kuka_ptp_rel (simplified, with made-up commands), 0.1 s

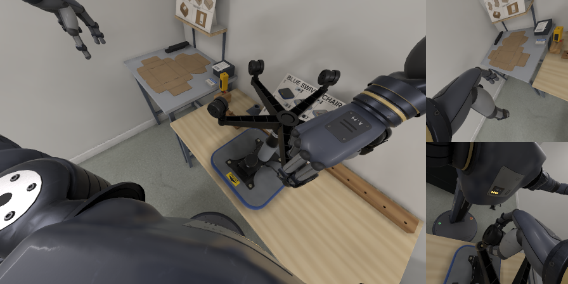R joints 89 46 -63 127 134 -86 -46, 279 -101 458, 0 0 -100, -70 72 0, 46, tips 15 15 125, 23 76 125, 7 76 126, -10 43 56, -22 41 51. L joints 90 90 -53 104 77 -96 34, 429 529 531, 0 0 -100, -91 -42 0, 78, tips 15 0 124, 24 -93 126, 6 -93 125, -10 -40 66, -21 -39 59. Torso joints 730. Base. Head 21 57. Camera 116 26 729, 51 20 -84, 36 -93 0

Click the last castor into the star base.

R: PTP_REL {A1 -0.06, A2 -0.02, A3 -0.04, A4 0.02, A5 -0.08, A6 0.04, A7 -0.01}
R: GRIP(31.4)
L: GRIP(78.0)
